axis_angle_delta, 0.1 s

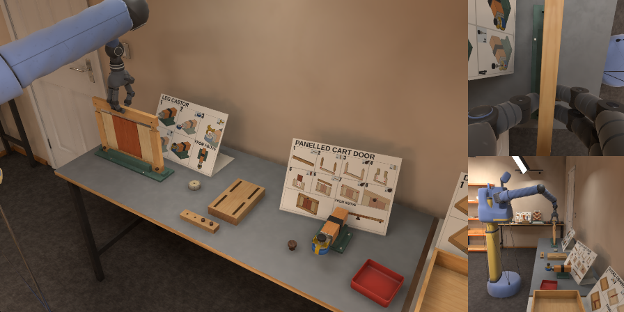R 814 33 305, -3 0 -100, -100 -2 3, 14, tips 0 -18 176, 15 19 178, -15 18 178. Base. Camera -259 -1311 1101, 69 48 -54, 56 -83 -2

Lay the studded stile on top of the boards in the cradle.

position: 0.0 -0.1 -0.5; rotation: 0.82 0.57 0.04 0.1; gripper: 0.0; thumb: 0.0 2.0 -1.0; index: 0.0 -1.8 -0.7; middle: 0.0 -1.7 -0.7
base: 0.0 0.0 0.0
